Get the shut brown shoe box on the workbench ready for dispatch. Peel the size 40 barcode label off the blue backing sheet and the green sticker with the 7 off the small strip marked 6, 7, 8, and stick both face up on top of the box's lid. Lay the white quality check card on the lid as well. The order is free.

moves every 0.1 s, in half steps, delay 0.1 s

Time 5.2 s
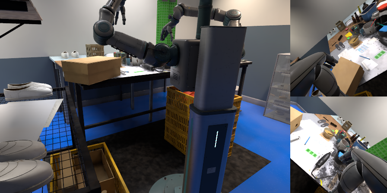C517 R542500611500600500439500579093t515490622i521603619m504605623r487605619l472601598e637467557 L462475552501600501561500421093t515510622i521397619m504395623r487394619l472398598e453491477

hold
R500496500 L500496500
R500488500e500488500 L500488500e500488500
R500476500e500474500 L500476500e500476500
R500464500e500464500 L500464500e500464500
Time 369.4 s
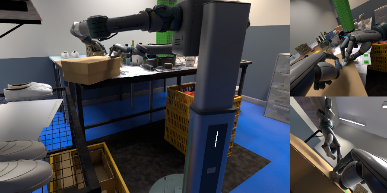C517 R444527567429564531439423519002t516538621i524552620m506557622r492528564l483531557e580509553 L429527559533594505478512403000t533422594i529390616m506471574r492474569l481472564e452483461

L510514500489508495500
L511516495
L511514495
Rt500501500 L507510497
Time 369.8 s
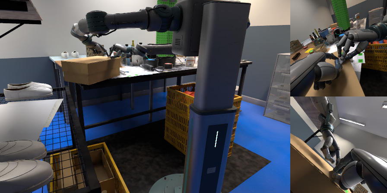C517 R444527567429564530439423519003t516537621i524552620m506557622r492528564l483531557e580509553 L432530558535594499475508403000t533422594i529390616m506471574r492474569l481472564e451481463

hold
R500500500 L500502500
hold
Rt499501499
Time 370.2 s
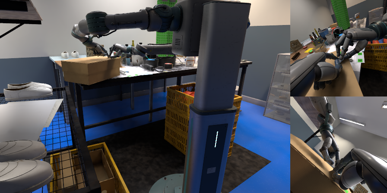C517 R444527567429564530439423519002t516537621i524552620m506557622r492528564l483531557e580509553 L432531558535594499475508403000t533422594i529390616m506471574r492474569l481472564e451482463

hold
L500502500
L500504500
L500506500
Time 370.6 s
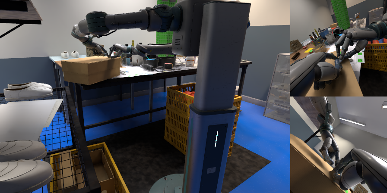C517 R444527567429564530439423519002t516537621i524552620m506557622r492528564l483531557e580509553 L432531558535594499475508403000t533422594i529390615m506471574r492474569l481472564e451482463

Rt500502500 L500508500
L500508500
L500508500
hold
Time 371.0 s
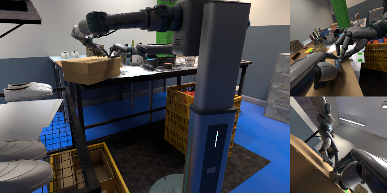C517 R444526567429564531439423519003t515537621i524552620m506557622r492528564l483531557e580509553 L432532558535594500475509404000t533422594i530388615m506471574r492474569l481472564e451482463

Li499502501
L501506498
Rt501503499 Li498503502
L502508501
Li498504502
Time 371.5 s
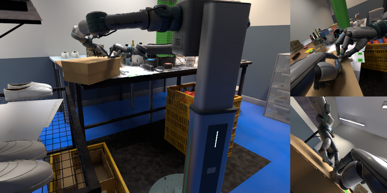C517 R444526567429564531439423519003t515537621i524552620m506557622r492528564l483531557e580509553 L432532558536593500476510404000t533422594i530388615m506471574r492474569l481472564e451482463

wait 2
Rt501504499
Li498503501
hold
Li498504502
